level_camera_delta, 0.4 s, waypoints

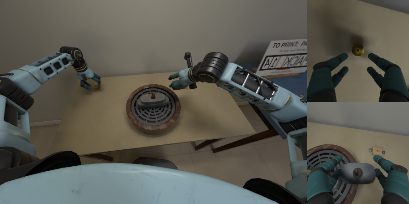R 131 370 381, -19 79 59, 95 0 30, 70, tips 18 -43 131, 19 43 131, -19 47 131, -19 -48 131. L -395 504 469, 0 100 0, 95 0 31, 45, tips 19 31 131, 19 -31 131, -19 -31 131, -19 31 131. Base. Head 7 56. Camera 564, 0 83 56, 100 0 0

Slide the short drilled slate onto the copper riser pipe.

R408452458500515500501t500500500i500500500m500456491r500545491 L500500500500500500501t500500500i500500500m500500500r500501500 B500500500 E500500
